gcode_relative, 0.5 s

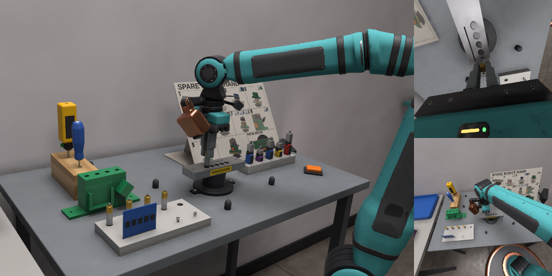R 398 265 119, 0 1 -100, -100 -10 0, 13. Camera -465 864 474, 79 -54 -29, -55 -83 7

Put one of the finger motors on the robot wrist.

G91 G1 X0.1 Y-0.4 Z-7.0 A0.0 B0.0 C0.0 S0.0
